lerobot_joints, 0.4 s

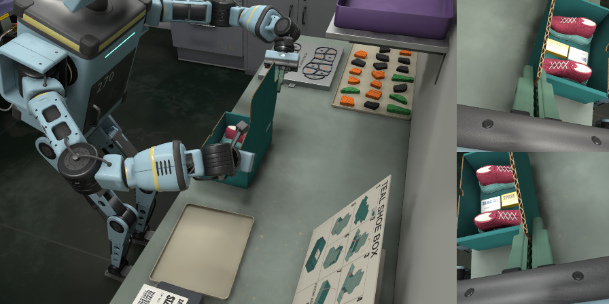R joints 96 40 -67 70 121 -73 -68, 608 -173 975, 0 79 -61, 100 -2 -2, 2. L joints 96 43 -68 75 119 -68 -62, 608 177 983, 7 -78 -62, -100 -10 2, 2. Torso joints 428. Base. Camera 904 -1005 1751, -28 70 -65, 94 35 -3
{"right_j1.pos": 95.6, "right_j2.pos": 40.5, "right_j3.pos": -66.8, "right_j4.pos": 70.2, "right_j5.pos": 121.0, "right_j6.pos": -72.6, "right_j7.pos": -67.9, "right_grip.pos": 2, "left_j1.pos": 96.3, "left_j2.pos": 43.3, "left_j3.pos": -67.9, "left_j4.pos": 75.0, "left_j5.pos": 119.5, "left_j6.pos": -68.5, "left_j7.pos": -62.3, "left_grip.pos": 2, "t1.pos": 427.8, "forward.pos": 0.0, "left.pos": 0.0, "turn_left.pos": 0.0}

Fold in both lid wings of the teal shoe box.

{"right_j1.pos": 94.6, "right_j2.pos": 49.7, "right_j3.pos": -70.3, "right_j4.pos": 90.3, "right_j5.pos": 110.4, "right_j6.pos": -54.1, "right_j7.pos": -39.1, "right_grip.pos": 0, "left_j1.pos": 98.7, "left_j2.pos": 52.0, "left_j3.pos": -75.1, "left_j4.pos": 94.4, "left_j5.pos": 107.1, "left_j6.pos": -49.6, "left_j7.pos": -30.5, "left_grip.pos": 0, "t1.pos": 427.7, "forward.pos": 0.0, "left.pos": 0.0, "turn_left.pos": 0.0}
